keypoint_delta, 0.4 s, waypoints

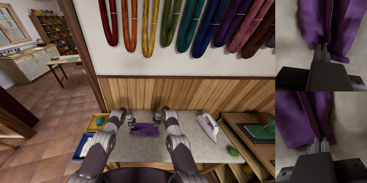R 197 895 538, -7 100 -5, 0 5 100, 6. L -44 895 516, 17 98 -8, 0 -8 -100, 2. Base. Camera 1786, 0 63 78, 100 -1 0

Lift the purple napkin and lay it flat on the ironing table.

R501507508501501494501499526 L502507505500501487500502527 B500500500
